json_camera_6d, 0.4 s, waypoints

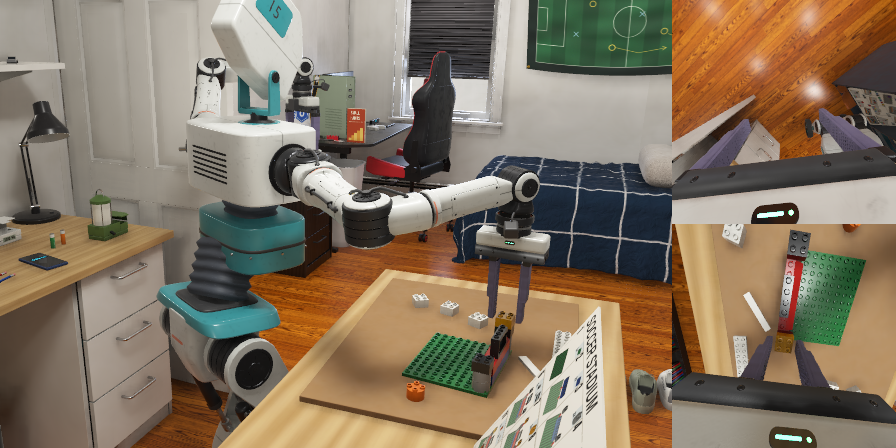R 333 175 1245, -1 96 28, -88 -14 45, 42. L -112 -257 2115, -1 96 28, 62 23 -75, 128. Base. Camera 610, 1 -96 -28
{"right": {"position": [0.333, 0.175, 1.245], "rotation": [-0.467, 0.243, -0.850, -0.884, -0.140, 0.446], "gripper": 0.042}, "left": {"position": [-0.112, -0.257, 2.115], "rotation": [0.788, -0.162, 0.594, 0.616, 0.228, -0.754], "gripper": 0.128}, "base": [0.000, 0.000, 0.000]}

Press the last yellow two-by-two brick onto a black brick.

{"right": {"position": [0.351, 0.155, 1.224], "rotation": [-0.207, 0.150, -0.967, -0.978, -0.068, 0.199], "gripper": 0.058}, "left": {"position": [-0.112, -0.257, 2.116], "rotation": [0.788, -0.162, 0.594, 0.616, 0.227, -0.755], "gripper": 0.128}, "base": [0.000, 0.000, 0.000]}
